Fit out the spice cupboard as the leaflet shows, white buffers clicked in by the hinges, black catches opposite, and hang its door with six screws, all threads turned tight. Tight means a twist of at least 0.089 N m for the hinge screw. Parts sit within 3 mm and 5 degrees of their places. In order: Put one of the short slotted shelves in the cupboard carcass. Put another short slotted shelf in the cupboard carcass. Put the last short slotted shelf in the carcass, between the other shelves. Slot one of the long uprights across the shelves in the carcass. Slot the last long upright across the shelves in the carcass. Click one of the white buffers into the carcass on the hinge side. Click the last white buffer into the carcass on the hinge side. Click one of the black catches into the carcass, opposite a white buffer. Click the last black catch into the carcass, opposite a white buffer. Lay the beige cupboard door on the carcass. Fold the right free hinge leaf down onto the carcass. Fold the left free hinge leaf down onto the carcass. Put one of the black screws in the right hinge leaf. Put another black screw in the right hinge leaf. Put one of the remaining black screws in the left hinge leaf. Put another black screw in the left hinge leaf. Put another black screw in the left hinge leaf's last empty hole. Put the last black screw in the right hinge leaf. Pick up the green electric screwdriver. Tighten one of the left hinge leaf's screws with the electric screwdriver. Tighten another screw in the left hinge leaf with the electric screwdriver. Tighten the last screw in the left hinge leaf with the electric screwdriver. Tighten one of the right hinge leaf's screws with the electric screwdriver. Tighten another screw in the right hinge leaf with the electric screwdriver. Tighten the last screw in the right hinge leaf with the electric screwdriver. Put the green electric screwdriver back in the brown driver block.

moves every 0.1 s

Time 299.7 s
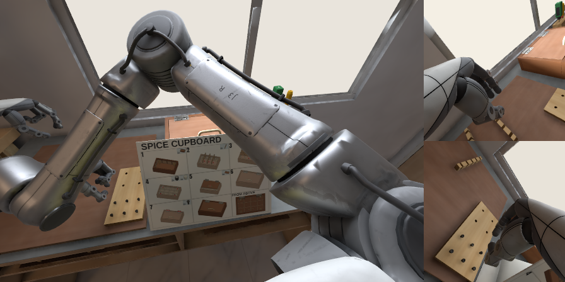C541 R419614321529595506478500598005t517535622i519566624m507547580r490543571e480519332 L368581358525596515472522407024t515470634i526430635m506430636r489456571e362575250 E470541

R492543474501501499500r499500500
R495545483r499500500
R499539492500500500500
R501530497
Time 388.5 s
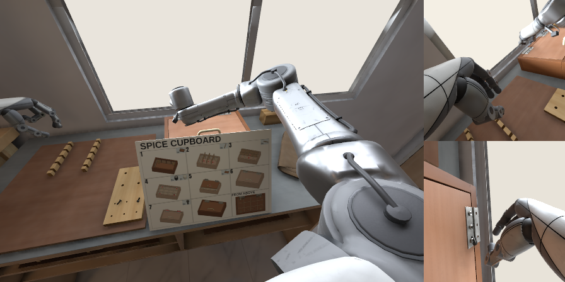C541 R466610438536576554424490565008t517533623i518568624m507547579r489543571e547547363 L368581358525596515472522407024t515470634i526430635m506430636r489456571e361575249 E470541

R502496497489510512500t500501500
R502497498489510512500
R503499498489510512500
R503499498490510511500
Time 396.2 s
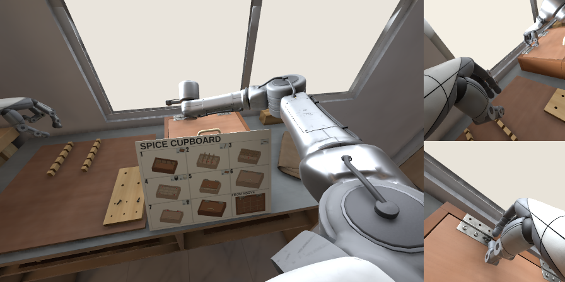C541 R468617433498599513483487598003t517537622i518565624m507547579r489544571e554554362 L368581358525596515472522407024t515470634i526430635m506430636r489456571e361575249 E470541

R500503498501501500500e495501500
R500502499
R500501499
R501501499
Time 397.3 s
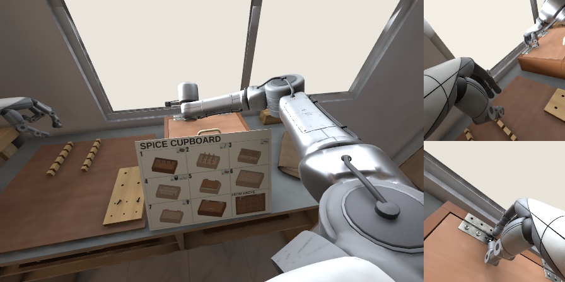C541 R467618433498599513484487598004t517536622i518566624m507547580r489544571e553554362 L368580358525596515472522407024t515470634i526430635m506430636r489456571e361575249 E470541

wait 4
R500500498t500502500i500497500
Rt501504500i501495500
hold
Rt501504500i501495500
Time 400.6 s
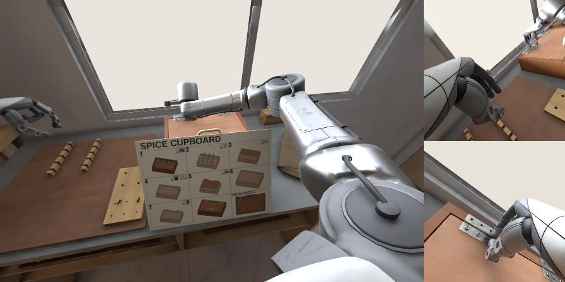C541 R467617432498599513484487598000t518541622i519559624m507548570r489545562e553553362 L368581358525596515472522407024t515470634i526430635m506430636r489456571e361575249 E470541

Re492482501
Re491481500 Le502501503
hold
hold
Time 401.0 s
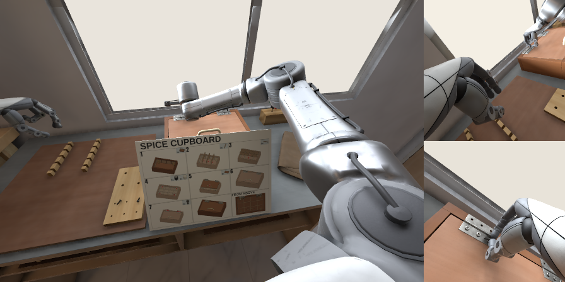C541 R467617432498599513484487598000t518541622i519559624m507548570r489545562e551546363 L368581358525596515472522407024t515470634i526430635m506430636r489456571e361575249 E470541

hold
R501498499
R500497499503496496500
R498496499506491491500e491495500
R497496498508488488500
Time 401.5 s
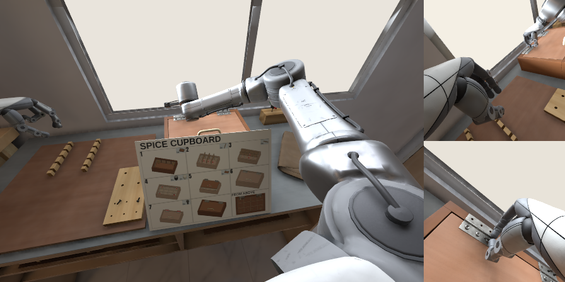C541 R467616432503598517477484596000t518541622i519559624m507548570r489545562e550544362 L368580358525596515472522407024t515470634i526430635m506430636r489456571e361575249 E470541

R497496499508488487500
R497496499509487487500
R498497499509487487500
R498498499508488487500
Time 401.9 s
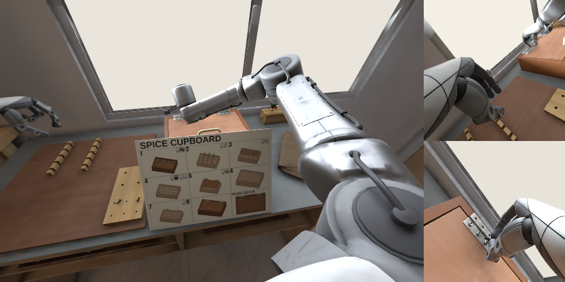C541 R466614433517594531457479588000t518541622i519559624m507548570r489545562e548542362 L368580358525596515472522407024t515470634i526430635m506430636r489456571e361575249 E470541

R498498499508488487500
R498498499509487487500
R498498499509487487500e492497500
R498499499508488487500
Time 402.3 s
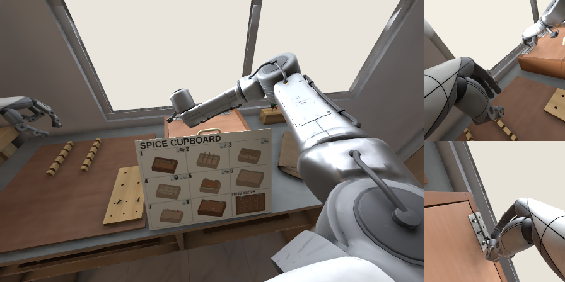C541 R466614434527585546438479576000t518541622i519559624m507548570r489545562e546541362 L368580358525596515472522407024t515470634i526430635m506430636r489456571e361575249 E470541

R498499498508488487500
R499500498508487487500
R500499499508487487500
R500498500509488487500
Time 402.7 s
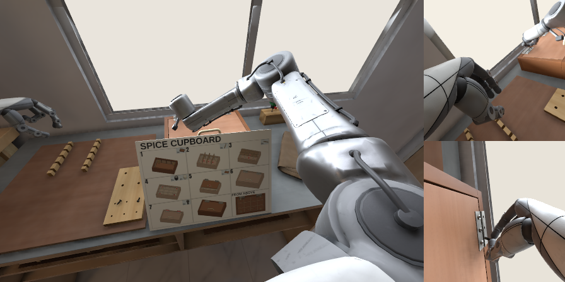C541 R465614434533573561422484561000t518541622i519559624m507548570r489545562e545541362 L368581358525596515472522407024t515470634i526430635m506430636r489456571e361575249 E470541

R499498499509488487500
R499499499508487487500e494499500
R500499499508487488500
R500499500507489489500
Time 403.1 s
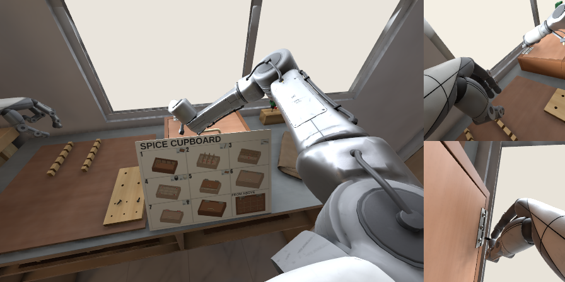C541 R464613435532558575410494544000t518541622i519559624m507548570r489545562e544539362 L368581358525596515472522407024t515470634i526430635m506430636r489456571e361575249 E470541

R501500500506491490500
R500499499504494494500
hold
R501499499
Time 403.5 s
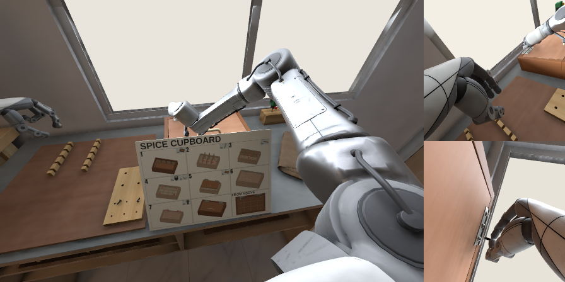C541 R464612435530550581406500535000t518541622i519559624m507548570r489545562e544539362 L368581358525596515472522407024t515470634i526430635m506430636r489456571e361575249 E470541

R501499499500500500500
hold
hold
R501500503
R501500507
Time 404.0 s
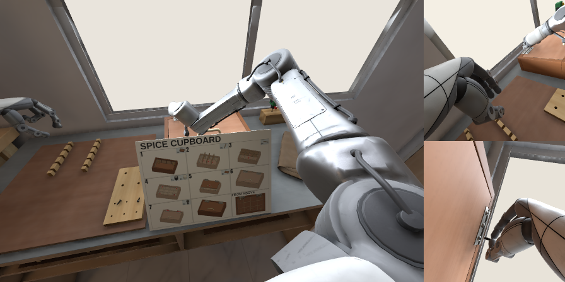C541 R464613436531550581406500535000t518541622i519559624m507548570r489545562e544540362 L368581358525596515472522407024t515470634i526430635m506430636r489456571e361575249 E470541

R501501509
R500501509e492503500
R500502506e492503500
R500502504e495505500
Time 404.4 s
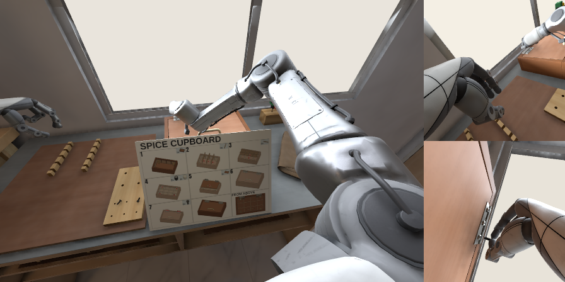C541 R464614440531550581406500535000t518541622i519559624m507548570r489545562e543540362 L368581358525596515472522407024t515470634i526430635m506430636r489456571e361575249 E470541

hold
hold
R501499499
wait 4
R500500498
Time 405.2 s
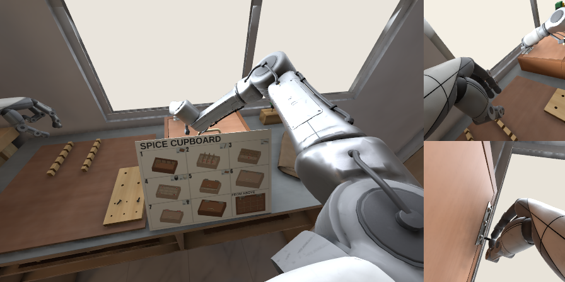C541 R464614440531550581406500535000t518541622i519559624m507548570r489545562e543541362 L368580358525596515472522407024t515470634i526430635m506430636r489456571e361575249 E470541

hold
hold
R501499499
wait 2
R501499499
R501500499
hold
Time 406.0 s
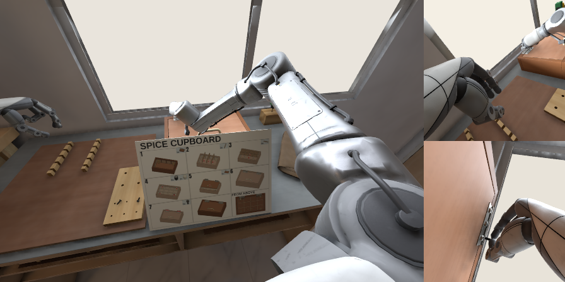C541 R464615440531550581406500535000t518541622i519559624m507548570r489545562e543541362 L368580358525596515472522407024t515470634i526430635m506430636r489456571e361575249 E470541

R501500499
R501500499
hold
R500500499
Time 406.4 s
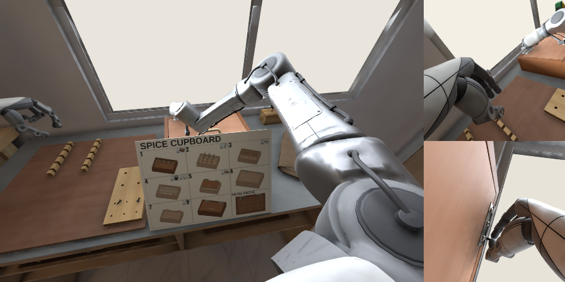C541 R464615440531550581406500535000t518541622i519559624m507548570r489545562e543542362 L368580358525596515472522407024t515470634i526430635m506430636r489456571e361575249 E470541

hold
hold
hold
hold
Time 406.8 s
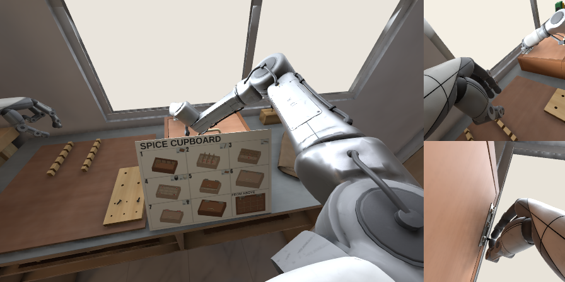C541 R464615440531550581406500535000t518541622i519559624m507548570r489545562e542542362 L368580358525596515472522407024t515470634i526430635m506430636r489456571e361575249 E470541

R501499498
hold
R501500497
hold
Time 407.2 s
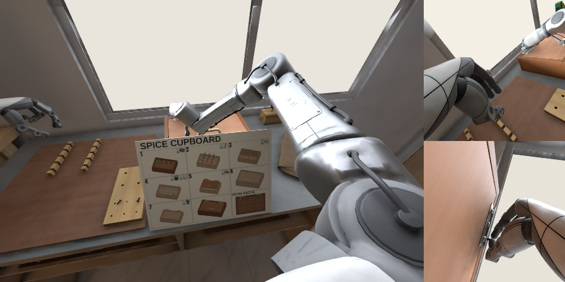C541 R464615439530550581406500535000t518541622i519559624m507548570r489545562e543542362 L368580358525596515472522407024t515470634i526430635m506430636r489456571e361575249 E470541

R500500497
Rt500506498r500501499
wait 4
R501498498
R501497498
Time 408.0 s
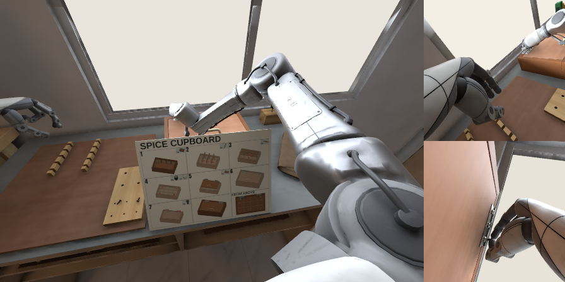C541 R464616439531550581406500535000t518541622i519559624m507548570r489546561e543542362 L368581358525596515472522407024t515470634i526430635m506430636r489456571e361575249 E470541

R500495498
R500493499
R501492499
R501493499t500504499r500500501
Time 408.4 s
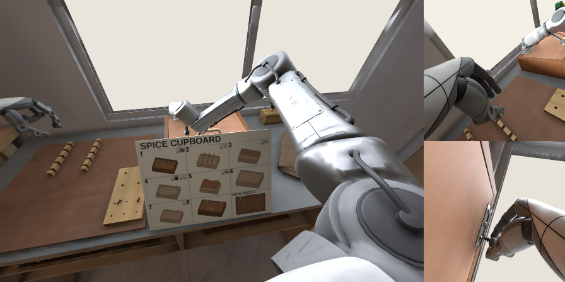C541 R464613439530550581406500535000t519544621i520556623m507548570r489546561e543541362 L368580358525596515472522407024t515470634i526430635m506430636r489456571e361575249 E470541

Ri500498499m500500501
Rr500499502
Rt500503499i500497499r500499501
hold
Rt500503499m500500499r500501499
Rt500504499i501496498
Rt500502499i500498499m500500501r500501500
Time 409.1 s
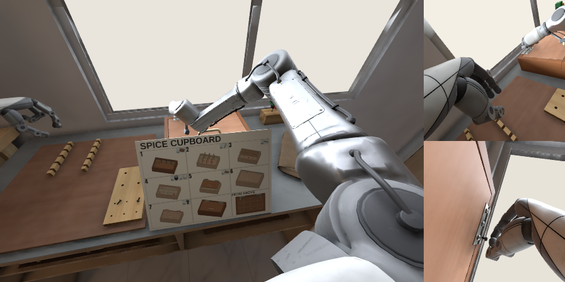C541 R464613439530550581406500535000t519544622i520556623m507548570r489546562e543540362 L368580358525596515472522407024t515470634i526430635m506430636r489456571e361575249 E470541

Rr500499501e491494499
Rm499500503r500499502e486487498
Rr500499502e485488498
Rt500502500
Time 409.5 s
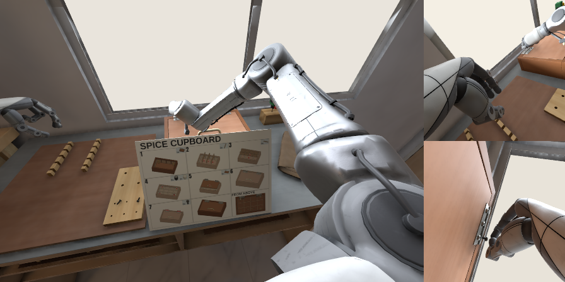C541 R464613439530550581406500535000t519544622i520557623m507548572r489545564e540536362 L368580358525596515472522407024t515470634i526430635m506430636r489456571e361575249 E470541

Rm500500501
hold
hold
Rt500502499m500500501
R500498499t500502499
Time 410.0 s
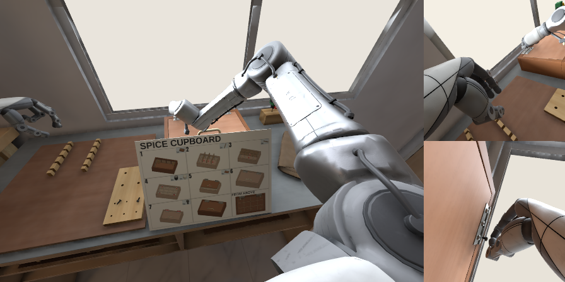C541 R464613439530550581406500535000t519544622i520557623m507547573r489545565e540535362 L368580358525596515472522407024t515470634i526430635m506430636r489456571e361575249 E470541

R497491494497501501500t500500499i500500499m500500502r500499502
R492483488494502503500t499495500i499505500m500499503r500499504e501493499
R486478481490503505500t499491500i499509500m500500506r500499506e500491499
R482481476486504507500i499509501m500500506e494485497
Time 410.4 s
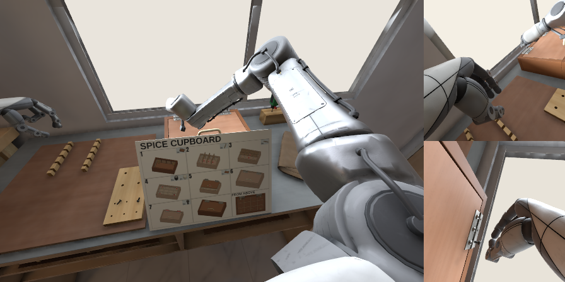C541 R461608434530558576407499538000t518539622i519561623m507546576r489544569e541532361 L368581358525596515472522407024t515470634i526430635m506430636r489456571e361575249 E470541

R478483472484504509500m500500502
R476486471483505509500m500500501
R477487471483505508500
R478488470483504508500
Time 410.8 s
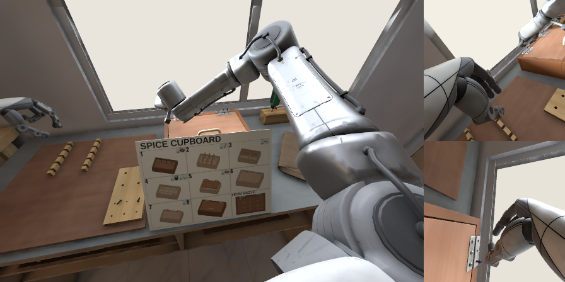C541 R451603422527577558410498544006t517535622i518567624m507547579r489544571e537524359 L368581358525596515472522407024t515470634i526430635m506430636r489456571e361575249 E470541

R479488469484504508500e487486495
R478488467484505508500e486485494
R477489464484505508500e487488495
R476491460484504508500e488492496
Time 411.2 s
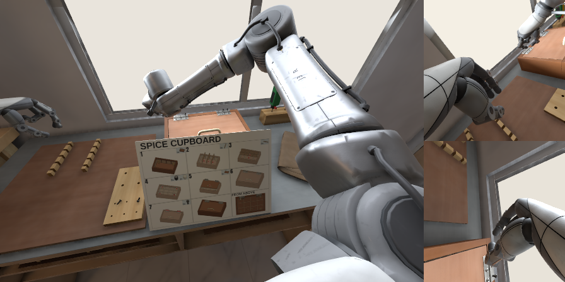C541 R441600408520591537413499550006t517535622i518567624m507547580r489544571e534518357 L368581358525596515472522407024t515470634i526430635m506430636r489456571e361575249 E470541

R477492457485504508500e489494496
R478493454486504507500e489497497
R478495452488504506500e488497497
R478496450489503506500e486498497
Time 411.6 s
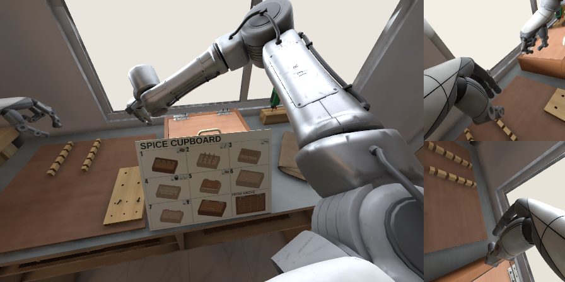C541 R431597389512598518417500555006t517535622i518567624m507547580r489544571e530515356 L368580358525596515472522407024t515470634i526430635m506430636r489456571e361575249 E470541

R480498448491502504500
R483500447493501503500
R484502446496501502500
R486503447498501501500e479501496
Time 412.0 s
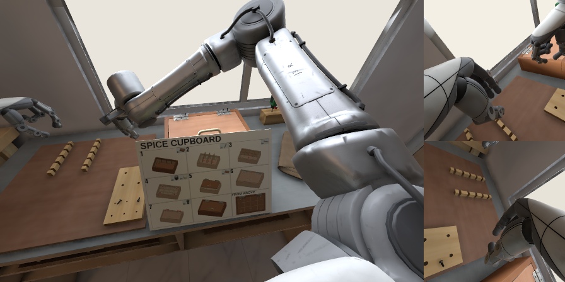C541 R423597367507599508418502557006t517535622i518567624m507547580r489544571e525514354 L368580358525596515472522407024t515470634i526430635m506430636r489456571e362575250 E470541

R487504446e476500494
R487505446499500500500e474501493
R488508448e474504493
R490510453e474506493
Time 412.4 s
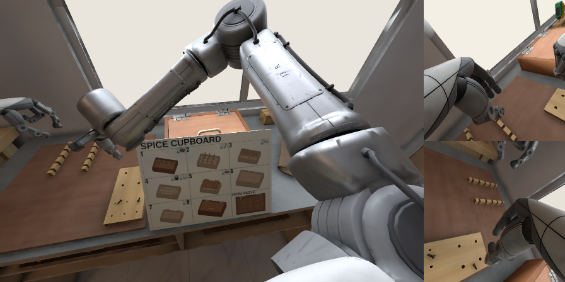C541 R417600345507600507418502557006t517535622i518567624m507547580r489544571e515515352 L368581358525596515472522407024t515470634i526430635m506430636r489456571e362575250 E470541

R493517460e476512495
R496522467e478517497
R499526476e482521499
R501528483e487522501
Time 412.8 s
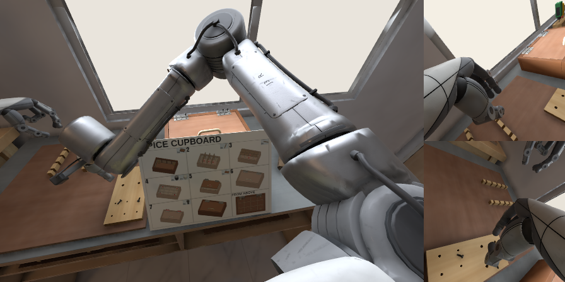C541 R415609331507600507418502557006t517535622i518567624m507547580r489544571e506520350 L368581358525596515472522407024t515470634i526430635m506430636r489456571e362575250 E470541

R503528489e491523502
R503526493e494522503
R504524496e496520503
R504523497
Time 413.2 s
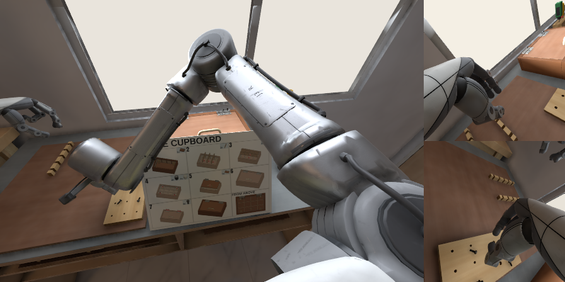C541 R415620328507600506418502557006t517535622i518567624m507547580r489544571e502528351 L368581358525596515472522407024t515470634i526430635m506430636r489456571e362575250 E470541

R504523499
R505522500
R505521500
R504519500
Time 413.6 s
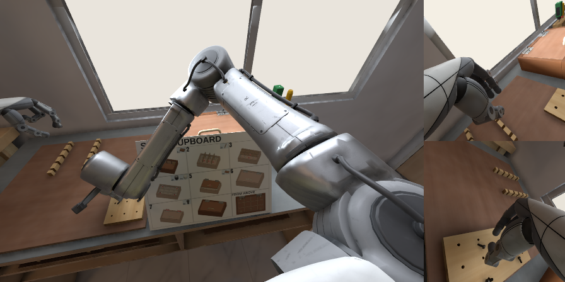C541 R417629328507600506418502557006t517535622i518567624m507547580r489544571e502536352 L368581358525596515472522407024t515470634i526430635m506430636r489456571e362575250 E470541

R503512500
R502504500
hold
hold
hold
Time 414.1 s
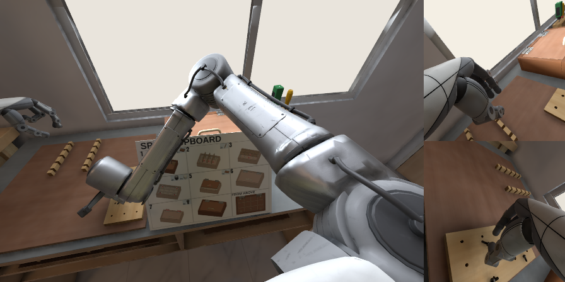C541 R417633328507600506418502557006t517535622i518567624m507547580r489544571e502540352 L368581358525596515472522407024t515470634i526430635m506430636r489456571e362575250 E470541

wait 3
R501499500
Re498498499
hold
hold
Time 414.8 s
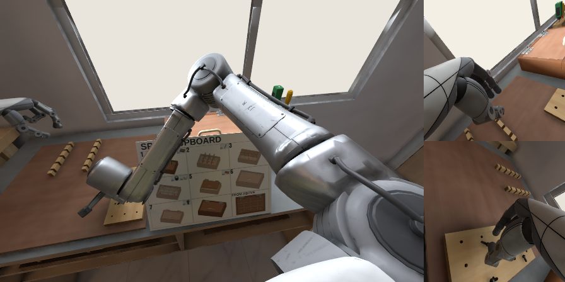C541 R417633328507600506418502557006t517535622i518567624m507547580r489544571e502539352 L368581358525596515472522407024t515470634i526430635m506430636r489456571e362575250 E470541

R503504500
R504507501500499501500
R504508501
R503507500
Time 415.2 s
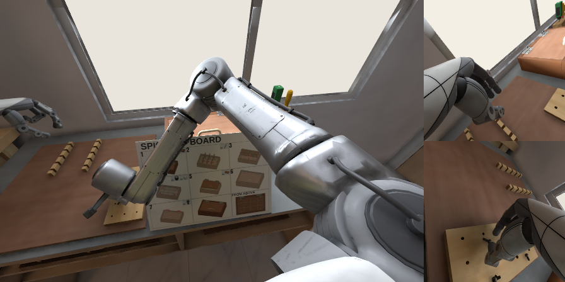C541 R418636328506600506418502557006t517535622i518567624m507547580r489544571e503542352 L368581358525596515472522407024t515470634i526430635m506430636r489456571e362575250 E470541

R502506499
R502505499
hold
R501500500
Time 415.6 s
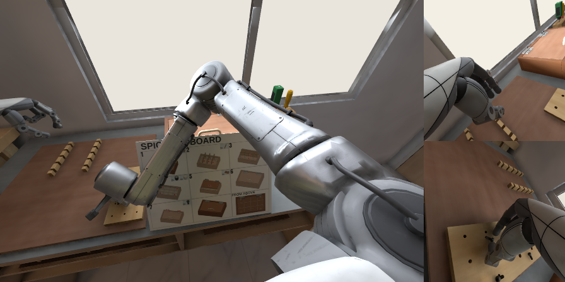C541 R418638328506600506418502557006t517535622i518567624m507547580r489544571e503544353 L368581358525596515472522407024t515470634i526430635m506430636r489456571e362575250 E470541

hold
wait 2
R501499499t500502501i500496500
R501500498t500504501i500495500
Rt501504500i501495500
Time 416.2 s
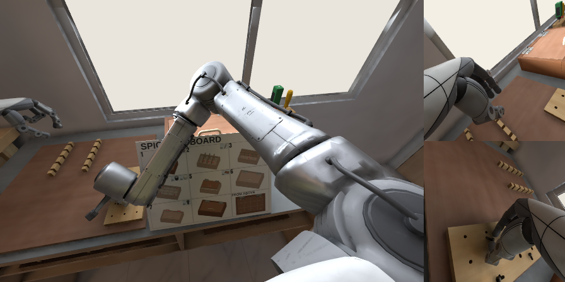C541 R418638328506600506418502557002t517537623i519564624m507547580r489544571e502544353 L368581358525596515472522407024t515470634i526430635m506430636r489456571e362575250 E470541

Rt501506500i501495500
Rt501506500i501495500
Ri500495500
Rt500501499i500498499
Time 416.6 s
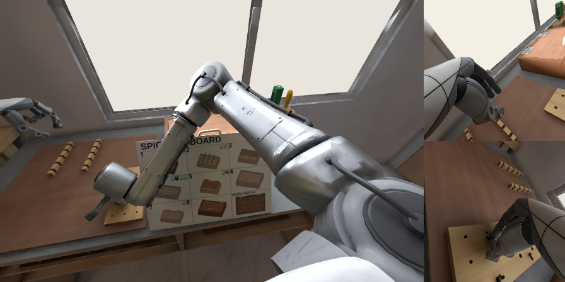C541 R418638328506600506418502557000t518541623i519560625m507547580r489544571e502544353 L368581358525596515472522407024t515470634i526430635m506430636r489456571e362575250 E470541

Rt500504498i500496497m500500498r500500498
Rt500505498i501495497m500500496r500500497
Rt501506498r500500497
Rm500500497r500500497
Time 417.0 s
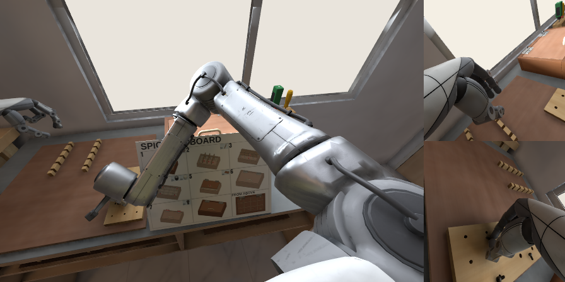C541 R418638328506600506418502557000t518541623i519559623m507547576r489544568e502544353 L368581358525596515472522407024t515470634i526430635m506430636r489456571e362575250 E470541

R501499500m500500497r500500497
R501498500t500506498m500500497r500500497
R501497500
R501497499t500506498m500500497r500501497
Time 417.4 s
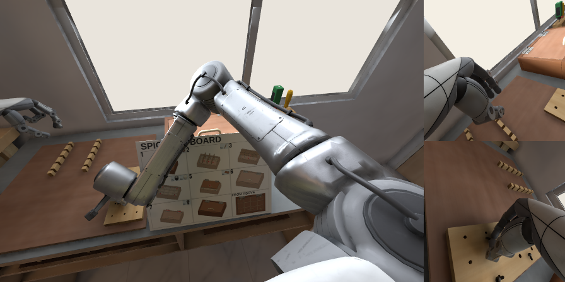C541 R418638328506600506418502557000t518542623i519559624m507547573r489544565e502544353 L368581358525596515472522407024t515470634i526430635m506430636r489456571e362575250 E470541

R501496499
R501495499
Rt500505498m500501498r500501499
R502497500
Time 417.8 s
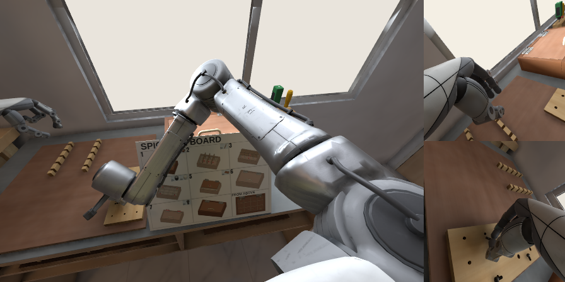C541 R418636328506600506418502557000t518542623i519559624m507547570r489545562e502543353 L368581358525596515472522407024t515470634i526430635m506430636r489456571e362575250 E470541

hold
hold
hold
R500497500
R500494499
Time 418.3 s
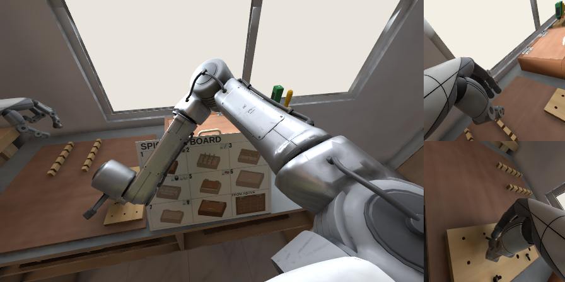C541 R418636328506600506418502557000t518542623i519559624m507548569r489546562e503542353 L368581358525596515472522407024t515470634i526430635m506430636r489456571e362575250 E470541

R500491499
R500492499e499492499
R501495500
hold
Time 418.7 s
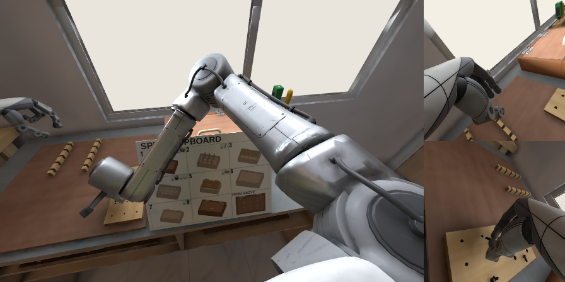C541 R417633328506600506418502557000t518542623i519559624m507548569r489546562e502539352 L368581358525596515472522407024t515470634i526430635m506430636r489456571e362575250 E470541

hold
Rt500506497
R501499499
hold
